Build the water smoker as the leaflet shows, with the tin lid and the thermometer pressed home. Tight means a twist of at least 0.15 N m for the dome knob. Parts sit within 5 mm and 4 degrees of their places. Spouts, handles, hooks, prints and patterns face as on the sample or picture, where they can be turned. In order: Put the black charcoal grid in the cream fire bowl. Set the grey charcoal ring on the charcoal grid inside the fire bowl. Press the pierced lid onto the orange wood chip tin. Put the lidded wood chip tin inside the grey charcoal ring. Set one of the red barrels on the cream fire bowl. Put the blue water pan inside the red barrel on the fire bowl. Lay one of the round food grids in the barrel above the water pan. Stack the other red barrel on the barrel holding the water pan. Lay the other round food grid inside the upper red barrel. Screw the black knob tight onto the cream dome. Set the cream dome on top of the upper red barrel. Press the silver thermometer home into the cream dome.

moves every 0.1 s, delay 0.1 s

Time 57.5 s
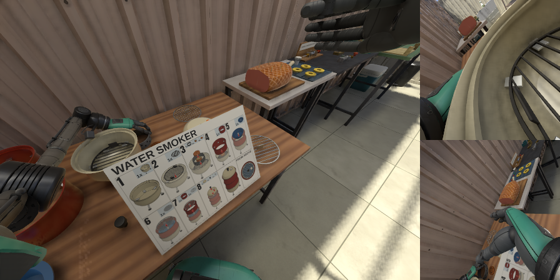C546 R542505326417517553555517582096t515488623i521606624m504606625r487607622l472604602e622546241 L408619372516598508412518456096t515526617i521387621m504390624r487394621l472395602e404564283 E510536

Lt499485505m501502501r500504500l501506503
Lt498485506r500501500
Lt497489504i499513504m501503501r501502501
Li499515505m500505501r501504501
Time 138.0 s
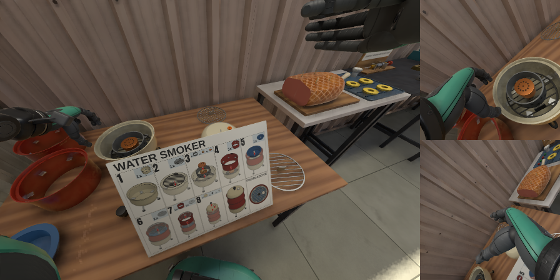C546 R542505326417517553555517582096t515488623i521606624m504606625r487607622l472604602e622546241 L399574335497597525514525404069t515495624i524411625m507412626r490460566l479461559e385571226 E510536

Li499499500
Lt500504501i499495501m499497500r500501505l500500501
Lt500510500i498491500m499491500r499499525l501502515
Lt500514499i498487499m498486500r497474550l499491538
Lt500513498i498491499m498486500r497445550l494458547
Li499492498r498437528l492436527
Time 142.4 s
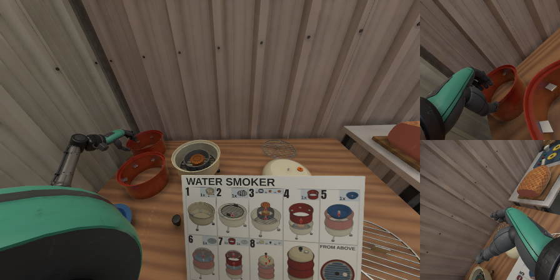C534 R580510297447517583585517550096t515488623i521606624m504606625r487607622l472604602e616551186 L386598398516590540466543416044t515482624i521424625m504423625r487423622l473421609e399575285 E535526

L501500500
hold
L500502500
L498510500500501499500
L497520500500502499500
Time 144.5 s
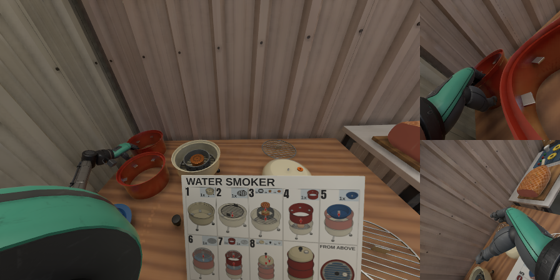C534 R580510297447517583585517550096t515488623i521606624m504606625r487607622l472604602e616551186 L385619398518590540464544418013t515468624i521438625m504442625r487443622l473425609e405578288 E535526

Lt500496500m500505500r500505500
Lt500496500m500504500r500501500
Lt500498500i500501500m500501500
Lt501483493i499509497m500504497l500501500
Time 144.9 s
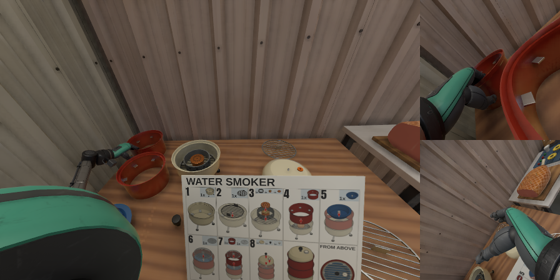C534 R580510297447517583585517550096t515488623i521606624m504606625r487607622l472604602e616551186 L385619398518590540464544418008t515465625i521437625m504447626r487446623l473426609e405578289 E535526

Lt504468484i499517494m501508495r501503498l500502500
Lt505462478i499519492m501511493r501505497l500503500
Li500513495r501507497l500504500
Lm500512494r501507497l500504500
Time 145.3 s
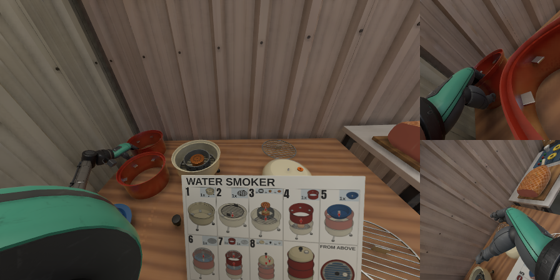C534 R580510297447517583585517550096t515488623i521606624m504606625r487607622l472604602e616551186 L385619398517590539463543417000t516461623i520444623m505448625r488446622l473426609e405578289 E535526

Lt505465480l500504500
Lt504469483i499510496m501511494
Lt503472485i499509497m502509495r500505498l500502500
Lt503467482i499512496m501510494l500502500
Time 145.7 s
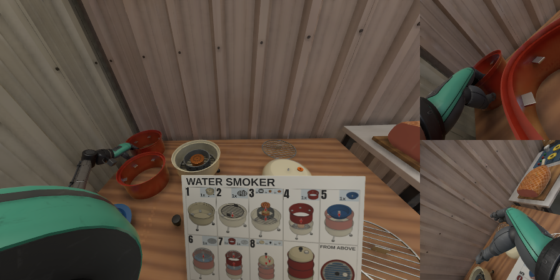C534 R580510297447517583585517550096t515488623i521606624m504606625r487607622l472604602e616551186 L385619398517591538464542417000t516460623i521444623m503449625r488448621l473430609e405578289 E535526

Lt502471485i500510497
Lt502476488i501507498m500508495r501503499
Ll500502500
Lt502472486i500509497m502508495
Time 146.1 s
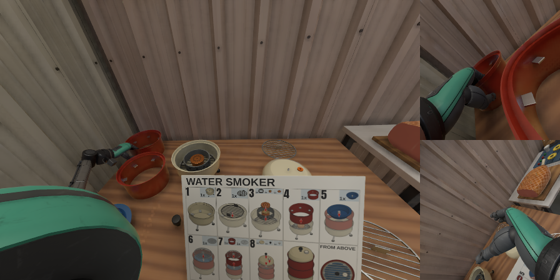C534 R580510297447517583585517550096t515488623i521606624m504606625r487607622l472604602e616551186 L385619398517591538464542417000t516460623i520443623m502449624r487449621l472431609e404578289 E535526

Lt503468483i499512496m502509495
L500499499t504464480i499514495m502511494r500504498l501502500
L500496499
L500492499t503465480i500514495m502512494l500502500e496499495
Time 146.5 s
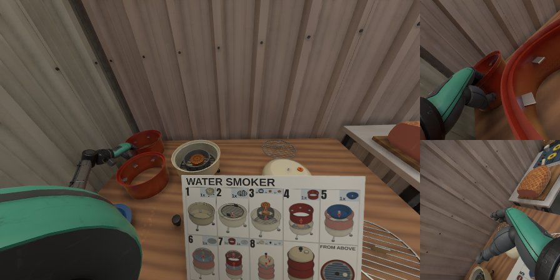C534 R580510297447517583585517550096t515488623i521606624m504606625r487607622l472604602e616551185 L385619398517591538464542417000t516460623i520443623m503449624r488449621l472433609e404578289 E535526

L500482500t503466481i500513496
L501470500t503463479i501514495l500502500
L501462499m503511493l501502500
L502464498i500513495l501503500
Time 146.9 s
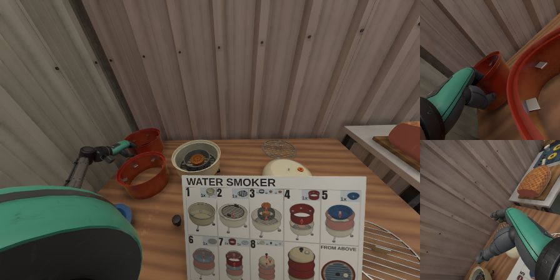C534 R580510297447517583585517550096t515488623i521606624m504606625r487607622l472604602e616551185 L385614398517591538464542416000t516461623i520444623m502450625r487449621l472434609e402576286 E535526

L501475498r501503499
L500489499
hold
hold
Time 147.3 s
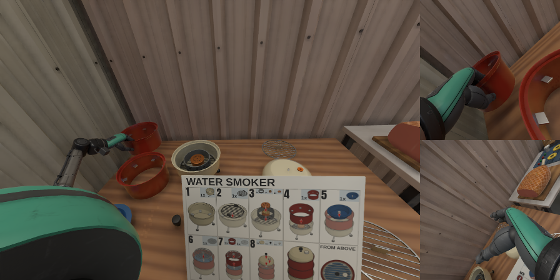C534 R580510297447517583585517550096t515488623i521606624m504606625r487607622l472604602e616551185 L385604398517591538464542417000t516461623i520444623m502450624r488450621l472437609e400574285 E535526

Lm503512493l500502500
L501496499504500500500
L501493499
L500485499t502462478m500511493l500502500
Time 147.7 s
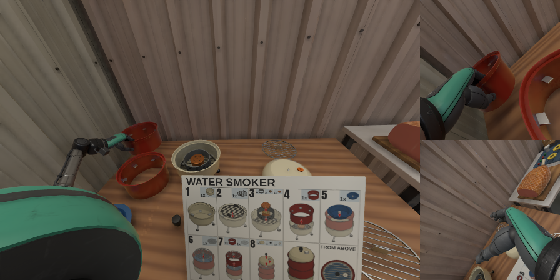C534 R580510297447517583585517550096t515488623i521606624m504606625r487607622l472604602e616551185 L385604398517591539464542417000t517461623i520444623m505450625r488450621l472437609e400575285 E535526

L501474498
L502462498503501499500
L505455495503502499500
L515456489502506500500t502462478m503511493r500501500l500502499
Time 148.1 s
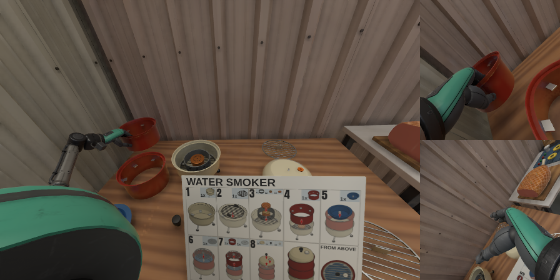C534 R580510297447517583585517550096t515488623i521606624m504606625r487607622l472604602e616551185 L385595398518590540464543417000t516461623i520444623m502451624r488451621l472439609e399572285 E535526

L525462483502510501500
L533471479502513500500t501463478l501502499
L538480475501515500500m499510494r500499500l501501500e497504491
L540487474501517500500
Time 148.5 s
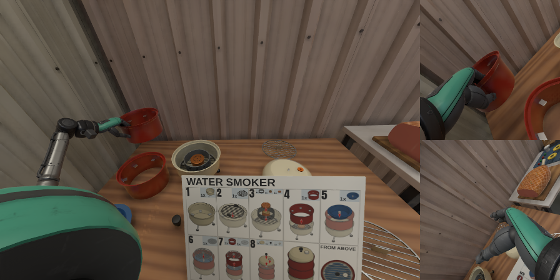C534 R580510297447517583585517550096t515488623i521606624m504606625r487607622l472604602e616551185 L395580392522590537454543422000t517461623i520445623m506450625r488450621l472440609e396571283 E535526

L541492473502517499500
L541494473502517499500i500512495m503512492r501504498l500501500
L541494473501517499500
L542493473501517499500
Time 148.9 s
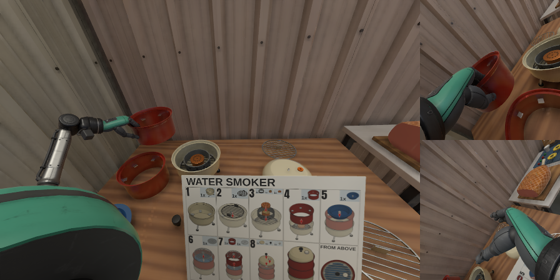C534 R580510297447517583585517550096t515488623i521606624m504606625r487607622l472604602e616551185 L413576381529591530436542435000t516461623i520444623m503450624r488450621l473440609e397574279 E535526

L542494473501517499500m500510494r500502499l500502500
L542494473501517498500e501503497
L542494473501517498500e501501499
L541494474501517498500e502503501
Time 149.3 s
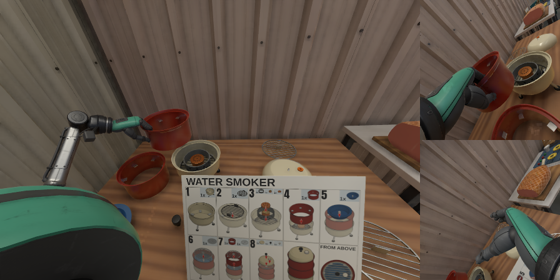C534 R580510297447517583585517550096t515488623i521606624m504606625r487607622l472604602e616551185 L431574370535591521422541453000t517461623i521444623m507450624r488451620l472441609e397576277 E535526

L541496474501516498500e504504503
L539499476501515498500t499463479i500511496r500503499l501502499
L533501479501513498500
L520508487500508498500
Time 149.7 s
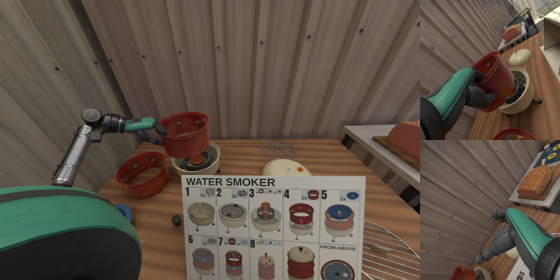C534 R580510297447517583585517550096t515488623i521606624m504606625r487607622l472604602e616551185 L449573359539591512413541472000t517461623i521444623m507450625r488451620l473441609e398576278 E535526

L508511495501504497500t499463478r501500500l500501500
L501508499501501497500
L500502499
L500499499r500503498
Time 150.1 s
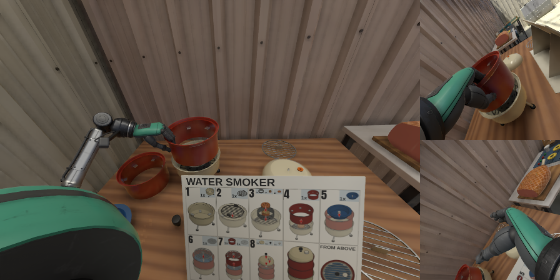C534 R580510297447517583585517550096t515488623i521606624m504606625r487607622l472604602e616551185 L454577356540591508411541479000t517461623i522444623m507450625r488450621l473441609e399578277 E535526

L500498499501500497500
hold
hold
hold
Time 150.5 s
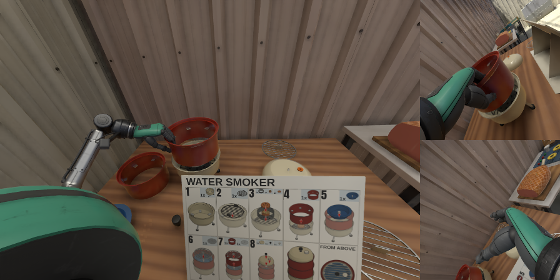C534 R580510297447517583585517550096t515488623i521606624m504606625r487607622l472604602e616551185 L454577356541591508412542479000t517461623i522444623m507450625r488451620l473441609e399579277 E535526

hold
L500496498501500497500
hold
L499497499501500498500
Li499510497r501504498
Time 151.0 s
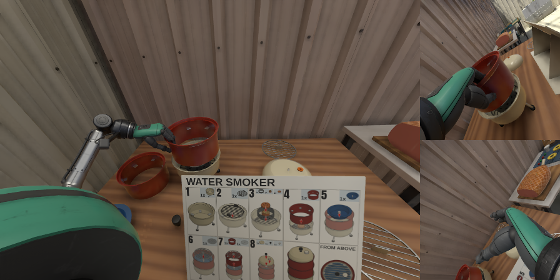C534 R580510297447517583585517550096t515488623i521606624m504606625r487607622l472604602e616551185 L455577355542591508412542478000t517461623i522444623m507450625r488451620l473441609e399579277 E535526

hold
hold
L499501499501501499500
L499508499502502500500
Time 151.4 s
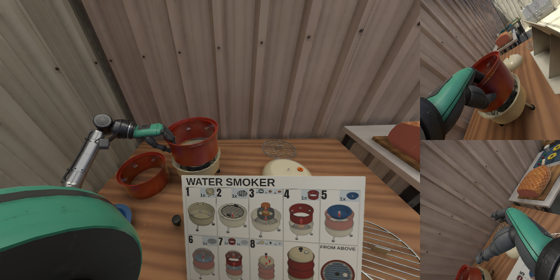C534 R580510297447517583585517550096t515488623i521606624m504606625r487607622l472604602e616551185 L454577355541591507412542478000t517461623i521444624m507450625r488451620l473442609e399579277 E535526

L499512499
L499511499501501499500
L499508499
L499505499
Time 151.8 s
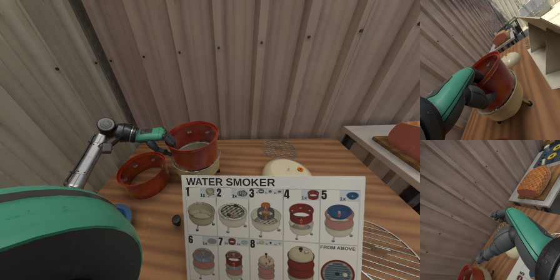C534 R580510297447517583585517550096t515488623i521606624m504606625r487607622l472604602e616551185 L454582355540592507411540481000t517461623i521444624m507450625r488451620l473442609e399580276 E535526

L500502499
Lt498463479i499511496m498511494l501501500
hold
hold
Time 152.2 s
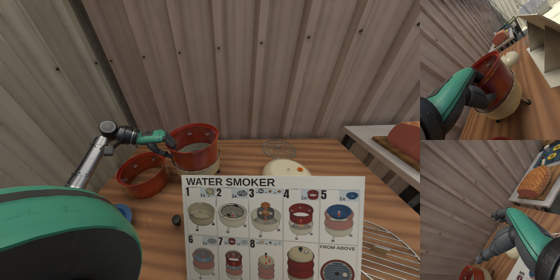C534 R580510297447517583585517550096t515488623i521606624m504606625r487607622l472604602e616551186 L454584355540592507410540481000t517461623i521444624m507450625r488451620l474442609e400580276 E535526

L499498500
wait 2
L500498499
Lm498512493
hold
L499498500
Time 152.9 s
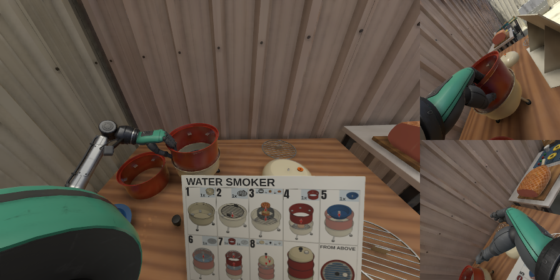C534 R580510297447517583585517550096t515488623i521606624m504606625r487607622l472604602e616551185 L454584355540592507410540481000t517461623i521444624m507450625r488451620l474442609e400580276 E535526

hold
L500499500500500500500t500469484i500509497m500509495r501503499
Lt498486495i500504499m500504498r500501499
Lt500501500i500499500m500499500r500499500l500499500
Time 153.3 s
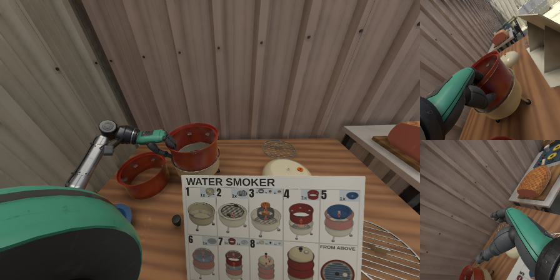C534 R580510297447517583585517550096t515488623i521606624m504606625r487607622l472604602e616551185 L454584355539592506410539480000t517461623i521444624m505450625r488451620l474442609e399580276 E535526

Lt500501500i500499500
Lt500501500i500498500m500498500r500498500l500497500
Lt499501499i500498500m500498500r500497500l500497500
Lt499504499i500495500m500495500r500495500l500495500
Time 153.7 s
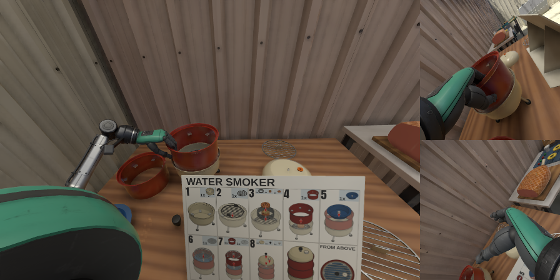C534 R580510297447517583585517550096t515488623i521606624m504606625r487607622l472604602e616551186 L454584355539592506410540480003t517464624i521442624m505449625r488450620l474441609e400580276 E535526

Lt498511500i500487501m500487500r500486501l500491500
Lt498515501i500482501m500481500r500481501l499486500
Lt499514501i500484501m499485500l500487501
L500500499i501487500m499489500r499488500l499491500
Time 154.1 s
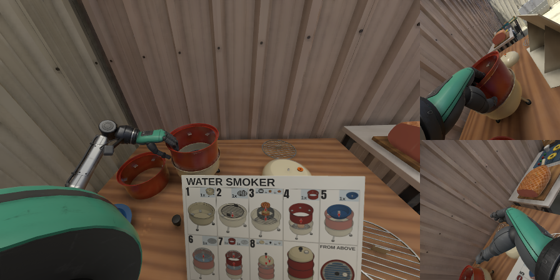C534 R580510297447517583585517550096t515488623i521606624m504606625r487607622l472604602e616551186 L454584355540592507410540481025t516473624i520430625m505436625r488437621l473431609e400580276 E535526

Lt500504500i500496500
Li500501500
Li500505500
Li500505500m500499500
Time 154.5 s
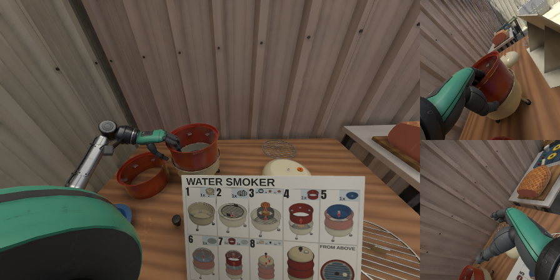C534 R580510297447517583585517550096t515488623i521606624m504606625r487607622l472604602e616551186 L454584355540592507410540481044t515481624i521420625m504425625r487425621l472422609e400580276 E535526

hold
hold
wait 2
L500500501
hold
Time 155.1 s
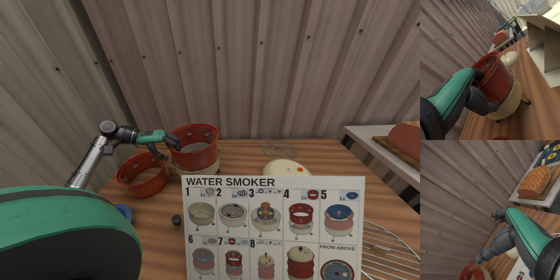C534 R580510297447517583585517550096t515488623i521606624m504606625r487607622l472604602e616551186 L454584355540592506410540481042t515482624i521424625m504424625r487425621l472422609e400580276 E535526

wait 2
Lt500496500i500504500m500504500r500504500l500505500
Lm500505500l500506500
Lt500496500i500504500r500504500l500506500
Lt500496500i500504500m500505500r500504500l500506500
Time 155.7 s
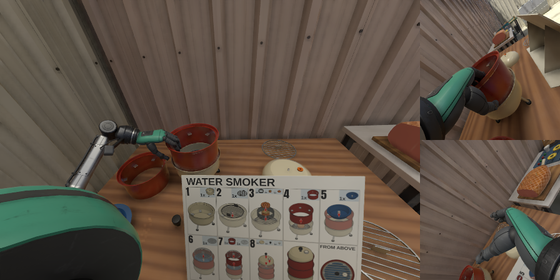C534 R580510297447517583585517550096t515488623i521606624m504606625r487607622l472604602e616551186 L454584356540592507410540481036t515479624i521428625m504428625r487428621l472427609e400580276 E535526

Lt500496500i500504500m500505500r500504500l500505500
Lt500496500i500504500m500505500r500504500l500505500
Lt500496500i500504500m500505500r500504500l500505500
Lt500496500i500504500m500505500r500504500l501505500
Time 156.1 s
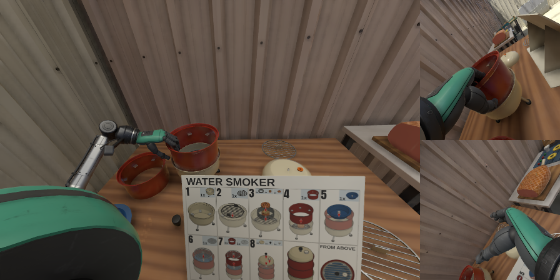C534 R580510297447517583585517550096t515488623i521606624m504606625r487607622l472604602e616551186 L454584356540592506410540481026t515474624i521432625m504434625r487433621l472433609e400580276 E535526

Lt500496500i500504500m500505500r500504500l501505500
Lt500496500i500504500m500505500r500504500l500505500
Lt500496500i500504500m500505500r500504500l500504500
Lt499496500i500504500m500505500r500504500l500505500
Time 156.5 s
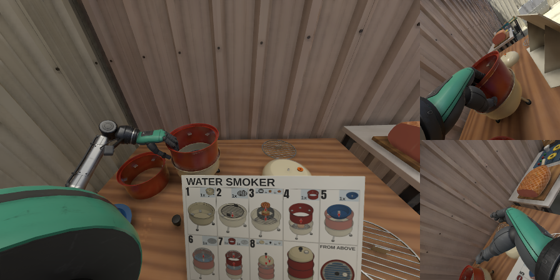C534 R580510297447517583585517550096t515488623i521606624m504606625r487607622l472604602e616551186 L454584356540592506410540481016t516470624i521437625m504440625r487438621l472440609e400580276 E535526

Lt499496500i500504500m500505500r500504500l500505500
Lt500495500i500499500m500505500r500504500l500499500
Lt500495500m500505500r500504500
Lt501495498i500503499m500501499r500506500l500501500
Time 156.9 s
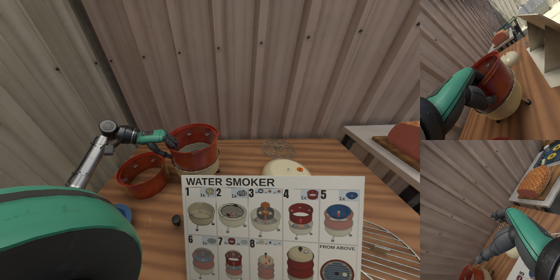C534 R580510297447517583585517550096t515488623i521606624m504606625r487607622l472604602e616551186 L454584356539592506410540481008t515466625i521439625m504446625r487443621l472442609e400580276 E535526

Lt502480492i500512496m500503497l500501500
Lt504467482i499520492m500507495l501502500
Lt505463478i499519491m500508495l501503499
Lt505464479i499516493
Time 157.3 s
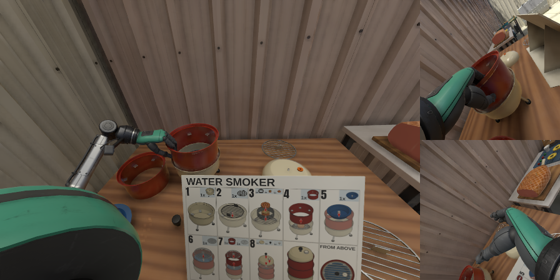C534 R580510297447517583585517550096t515488623i521606624m504606625r487607622l472604602e616551186 L454584356539592506410539481000t516461623i520445623m504449623r487448621l473441609e400580276 E535526

Lt504465480i501515494m501508496
Lt504466481
hold
hold
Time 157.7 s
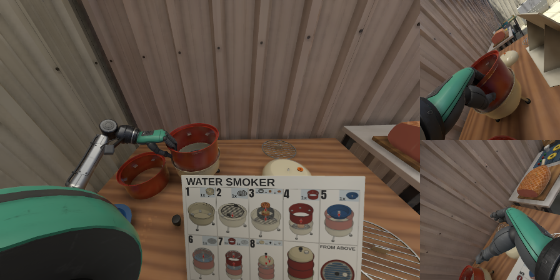C534 R580510297447517583585517550096t515488623i521606624m504606625r487607622l472604602e616551185 L454584356538592506410538480000t518460623i522445623m504450623r487448621l474443609e399580276 E535526

L499498500501501498500
L499497501501502499500
L498497503501505499500t501466481l498502500
L497498504501507499500
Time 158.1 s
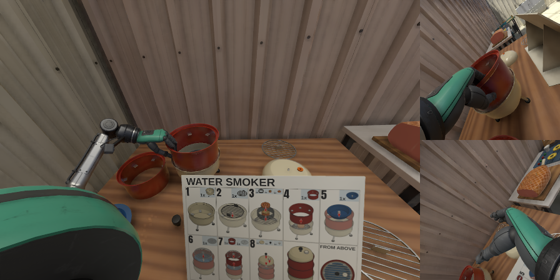C534 R580510297447517583585517550096t515488623i521606624m504606625r487607622l472604602e616551185 L454584356537593505409538483000t518460623i522445623m504450623r487448621l474443609e399579277 E535526

L498500503501505498500
L499501501501502498500
L499502500t500466480i498515494m501508495l499503499
hold
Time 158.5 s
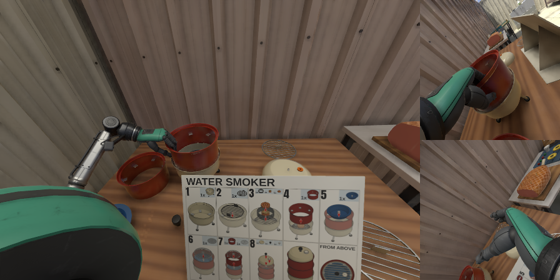C534 R580510297447517583585517550096t515488623i521606624m504606625r487607622l472604602e616551186 L453585357538593503408538488000t518460623i522445623m504450623r487448621l473444609e399577281 E535526

hold
hold
Lt500467481l500502500
hold
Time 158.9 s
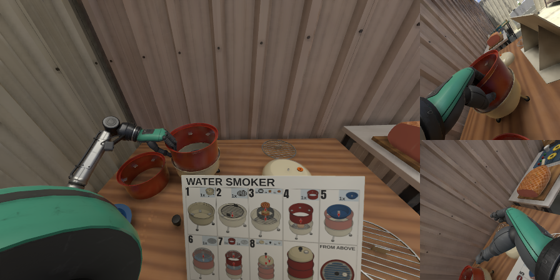C534 R580510297447517583585517550096t515488623i521606624m504606625r487607622l472604602e616551186 L453585357538593503408538488000t518460623i521445624m503450623r487448621l472445608e399577281 E535526

hold
hold
Lt499467481m502509494l500503499
hold
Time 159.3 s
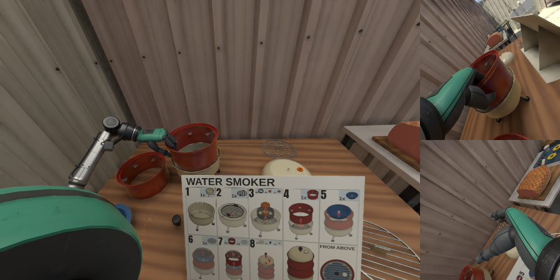C534 R580510297447517583585517550096t515488623i521606624m504606625r487607622l472604602e616551186 L453585357538593503408538488000t518460623i521445624m504450623r487448621l473445609e399577281 E535526

hold
Lt498467482m498508496l501502500
hold
hold
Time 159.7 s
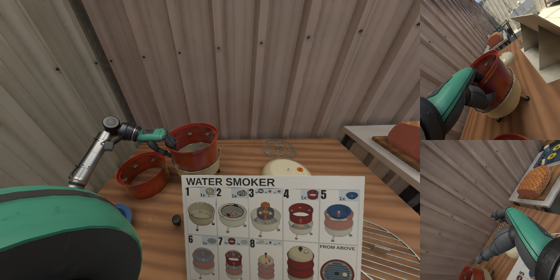C534 R580510297447517583585517550096t515488623i521606624m504606625r487607622l472604602e616551186 L453585357537593503408538488000t518460623i522445624m507450623r487448621l473446609e399577281 E535526

hold
hold
Lt497468482m499509495l501503499
hold
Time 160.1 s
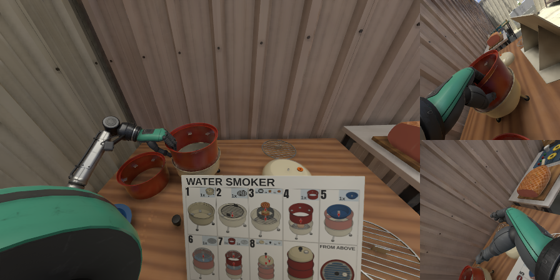C534 R580510297447517583585517550096t515488623i521606624m504606625r487607622l472604602e616551186 L453585357537593503408538488000t518460623i521445624m506450623r487448621l473445609e399577281 E535526

hold
hold
Lt498469483i499514494l501502499
Lt497484494i499507498m499504498l501501500
Lt500501500i499500500m500499500l500499500
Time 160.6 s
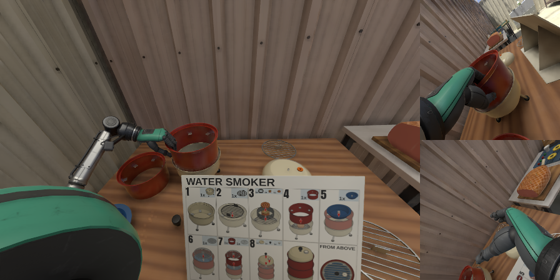C534 R580510297447517583585517550096t515488623i521606624m504606625r487607622l472604602e616551186 L453585357538593503408538489000t518460623i522445624m506450623r487448621l474446609e399577281 E535526

Li500499500r500499500
Lt500501500i501498500m501498500r500498500l500499500
L499502500500500499500t499501500i501498500m501498500r500497500l500498500
Lt499502500i500498500m500497500r500496500l500497500
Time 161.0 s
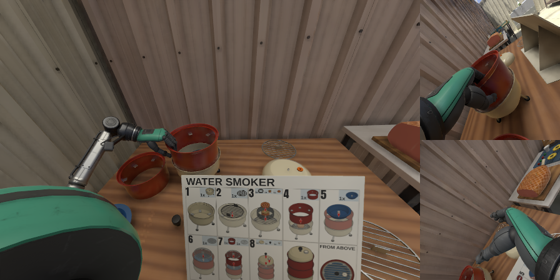C534 R580510297447517583585517550096t515488623i521606624m504606625r487607622l472604602e616551186 L453585357538592503408538489003t518463623i522442624m506448624r487447621l473443609e399577281 E535526

L499501499t498510500i500489500m500488501r500488500l500490500
Lt497519500i500481500m499482501r500484500l499483500
Lt498517501i499478500m499485501l499482500
Lt499510501i499490501m498488501r500488500
